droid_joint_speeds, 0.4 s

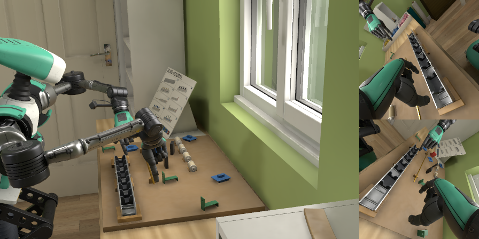R joints 126 75 -100 100 126 -73 -70, 521 -280 142, 17 0 -99, 1 100 0, 44, tips 15 6 125, 15 87 125, 6 44 74, -10 40 66, -21 39 60. L joints 113 60 -92 123 108 -55 -34, 450 77 95, 12 -1 -99, 0 100 -1, 44, tips 15 -6 124, 14 -88 125, 6 -43 71, -10 -41 62, -21 -39 56. Torso joints 119. Base. Camera 393 -1501 686, 16 94 -30, 98 -18 -4

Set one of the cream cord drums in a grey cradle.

[0.02, 0.01, 0.01, 0.01, 0.00, -0.02, 0.01, 0.54, 0.000, 0.000, 0.000, 0.000, 0.000, 0.000, 0.000, 0.000, 0.000, 0.000, 0.000, 0.000, 0.000, 0.000, 0.000, -0.05, -0.48, 0.08, -0.94, 0.21, -0.17, -0.48, 0.54, 0.000, 0.000, 0.000, 0.002, 0.002, 0.000, 0.000, 0.000, 0.003, 0.000, 0.002, 0.005, -0.001, 0.001, 0.004, -0.007, 0.000, 0.000, 0.000]
